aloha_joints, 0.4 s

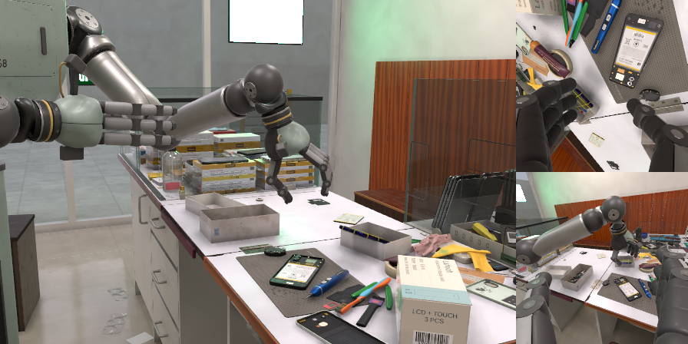R joints 9 39 3 117 -60 18 140, 517 -125 332, 34 94 -7, 94 -34 -1, 126, tips 0 -75 145, 23 74 147, 0 74 147, -23 74 147. L joints 43 1 -20 75 -12 -101 37, 723 152 176, 33 20 -92, -92 -13 -36, 63, tips 0 41 145, 23 -40 147, 0 -40 147, -23 -40 147. Torso joints 747. Camera 1013 -813 417, -37 91 -20, 92 38 1
[0.755, 0.021, -0.341, 1.311, -0.217, -1.755, 0.652, 0.50, 0.000, 0.041, 0.145, 0.023, -0.040, 0.147, 0.000, -0.040, 0.147, -0.023, -0.040, 0.147, 0.165, 0.689, 0.049, 2.042, -1.040, 0.321, 2.446, 1.00, 0.000, -0.075, 0.145, 0.023, 0.074, 0.147, 0.000, 0.074, 0.147, -0.023, 0.074, 0.147, 0.747]

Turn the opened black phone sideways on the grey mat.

[0.823, -0.094, -0.144, 0.980, -0.262, -1.718, 0.469, 0.51, 0.000, 0.042, 0.145, 0.023, -0.040, 0.147, 0.000, -0.040, 0.147, -0.023, -0.040, 0.147, 0.165, 0.689, 0.048, 2.042, -1.040, 0.322, 2.446, 1.00, 0.000, -0.075, 0.145, 0.023, 0.074, 0.147, 0.000, 0.074, 0.147, -0.023, 0.074, 0.147, 0.747]
